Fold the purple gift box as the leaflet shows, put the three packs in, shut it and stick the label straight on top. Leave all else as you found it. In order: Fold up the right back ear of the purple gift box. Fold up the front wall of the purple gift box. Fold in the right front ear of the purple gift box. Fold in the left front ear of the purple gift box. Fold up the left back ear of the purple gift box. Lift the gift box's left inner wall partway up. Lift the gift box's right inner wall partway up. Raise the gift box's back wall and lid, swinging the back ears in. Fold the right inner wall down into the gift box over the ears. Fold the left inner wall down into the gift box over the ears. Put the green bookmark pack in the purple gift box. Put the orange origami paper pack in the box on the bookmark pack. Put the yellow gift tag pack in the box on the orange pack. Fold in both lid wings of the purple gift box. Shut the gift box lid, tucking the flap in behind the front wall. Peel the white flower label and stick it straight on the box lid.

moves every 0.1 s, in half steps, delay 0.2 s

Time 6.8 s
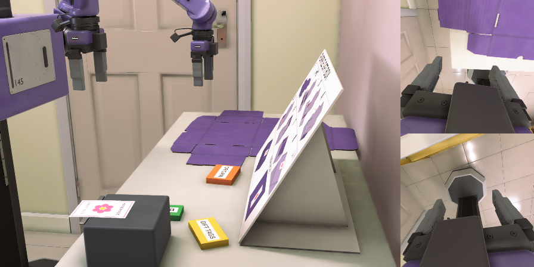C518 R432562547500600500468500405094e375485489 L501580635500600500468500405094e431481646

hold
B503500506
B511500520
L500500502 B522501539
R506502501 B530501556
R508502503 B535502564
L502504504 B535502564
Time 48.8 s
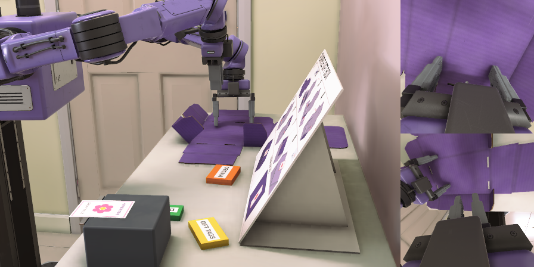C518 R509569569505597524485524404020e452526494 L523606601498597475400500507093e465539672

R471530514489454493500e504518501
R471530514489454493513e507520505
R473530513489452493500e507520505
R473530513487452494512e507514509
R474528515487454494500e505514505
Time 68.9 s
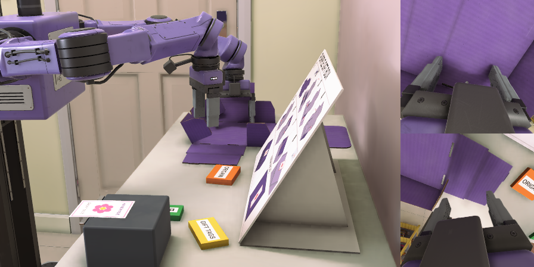C518 R502588544499600504532504405072e445535480 L523606599501597476400500495093e465542672

R507554461500548502500e481520476
R507554463500546500500e483522480 L498530502
R507554463500546500500e483522480
R506552465500544500500e486518484
R505538475502532502500
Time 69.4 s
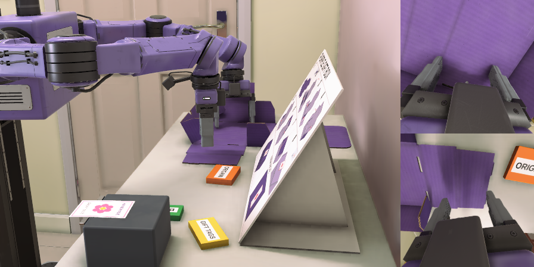C518 R502598536500600504497504400072e441538476 L523606599501597476400500495093e465542672

hold
R504508498500504500500
R504502501
hold
hold
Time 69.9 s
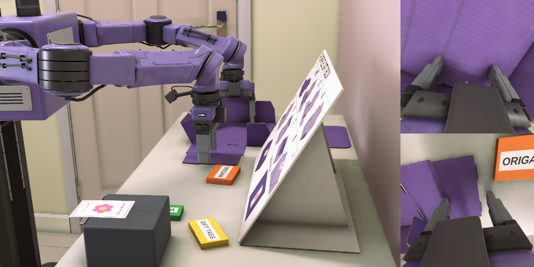C518 R502604531501600505479505402072e439540474 L523606599501597476400500495093e465542672

hold
hold
R504500501
hold
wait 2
R511518507
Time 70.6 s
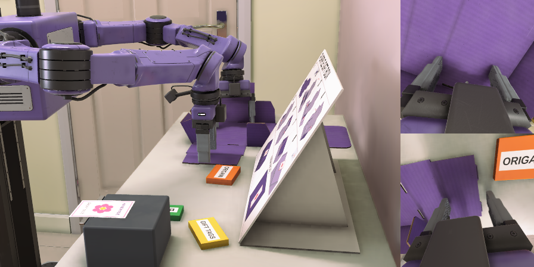C518 R502604532501600505480505402072e439540474 L523606599501597476400500495093e465542672

R520532512496498502500
R521532522
R518518528494498501500
R511502525484500502500
R506494517472500505500e536480548
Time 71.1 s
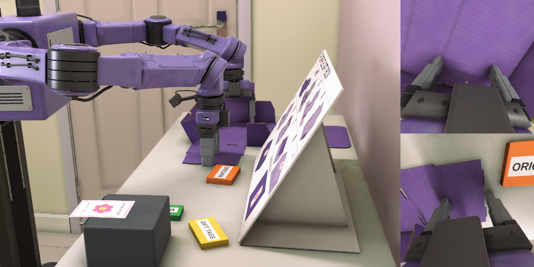C518 R505607534500600502480502402072e443540478 L523606599501597476400500495093e465542672

R507474521480500504500e529478539
R508454531498498500500e510482515
R511438543520498496500e495486495
R512436551532498494500
R509464525528500495500
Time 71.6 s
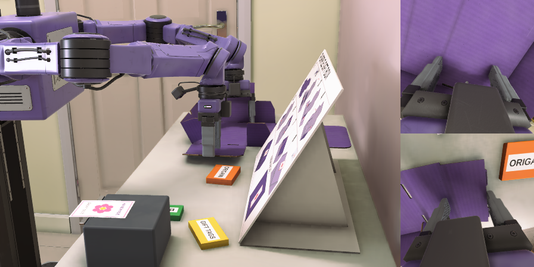C518 R505600536499600493480493402073e446536483 L523606599501597476400500495093e465542672

R501496488520500498500
R494522450512500499500
R492526438
R494518452506500499500e470518465
R499510476 L498530502
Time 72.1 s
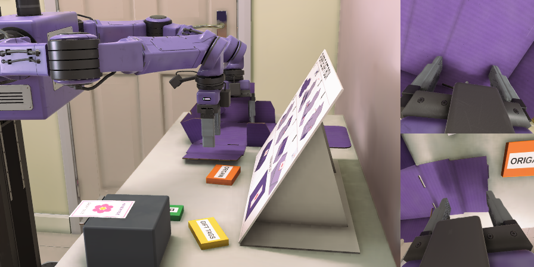C518 R504598532501600507481507402072e441537476 L523606599501597476400500495093e465542672

R501504494
L500530500
hold
hold
R506536501500500500484
